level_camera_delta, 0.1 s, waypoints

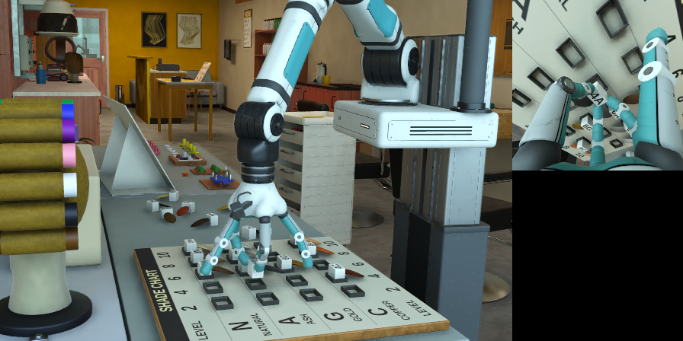R 8 369 1097, 0 100 1, -29 -1 96, 28, tips 0 -21 145, 100 -32 140, 13 19 145, -12 18 145, -89 -29 145. Base. Camera 433, 0 18 98, 100 -2 0

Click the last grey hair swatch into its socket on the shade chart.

R500505499499500500486t500521487i500500500m488483489r511483489l501500501 B500500500
